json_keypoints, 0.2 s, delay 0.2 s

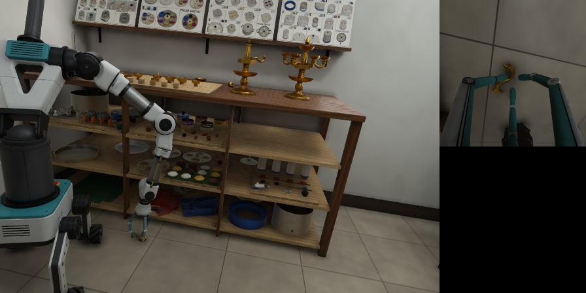R 190 -403 32, -7 13 -99, -77 62 13, 31, tips 0 -22 200, 19 11 199, -19 11 199. Base. Camera -1095 -475 1016, 92 -23 -33, -21 -97 10
{"arm": {"points": [198.4, -417.8, 150.6, 210.0, -418.4, 28.5, 170.6, -387.0, 35.2], "thumb": [0.0, -22.0, 199.6], "index": [18.7, 10.9, 199.4], "middle": [-18.9, 11.0, 199.3]}, "base": [0.0, 0.0, 0.000]}

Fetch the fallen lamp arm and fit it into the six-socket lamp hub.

{"arm": {"points": [204.5, -408.4, 144.5, 215.2, -416.6, 22.5, 197.0, -369.3, 28.4], "thumb": [0.0, -21.0, 199.6], "index": [18.8, 11.0, 199.3], "middle": [-19.0, 11.1, 199.3]}, "base": [0.0, 0.1, 0.000]}
